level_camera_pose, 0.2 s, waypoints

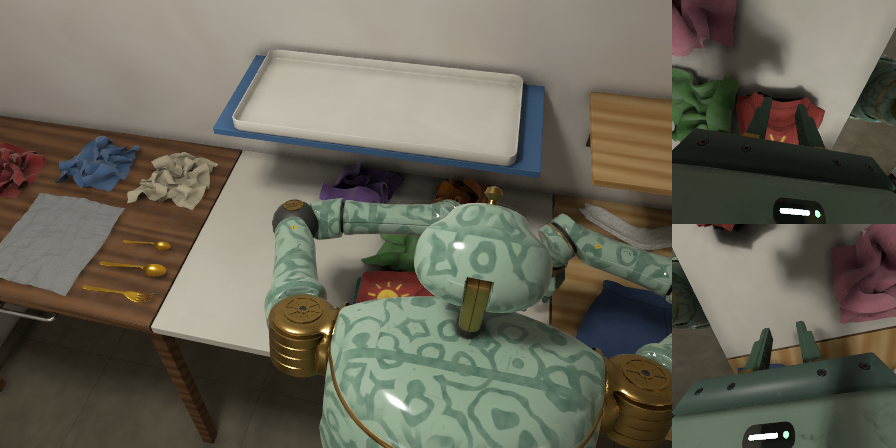R 355 1096 756, -16 99 5, 25 -1 97, 34. L 200 1097 791, 14 99 -2, -23 1 -97, 34. Base. Camera 1217, -3 74 67, 100 4 0
R589774439484599505525499597034 L550774448514599498477501403034 B500500500

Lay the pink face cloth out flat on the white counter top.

R588774439484599505525499597034 B500464501
